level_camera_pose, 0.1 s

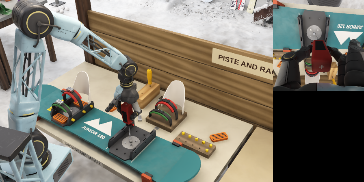R -104 1019 1240, -4 100 2, -79 -5 61, 34, tips 0 -28 174, 30 106 172, 0 30 178, -30 95 176. Base. Camera 1239, -4 58 81, 100 6 0
R474755560496600502421495561034t500500500i500500500m500500500r500500500 B500500500

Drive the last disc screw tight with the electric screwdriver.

R474755560495600502421495561020t500535484i500502499m500444468
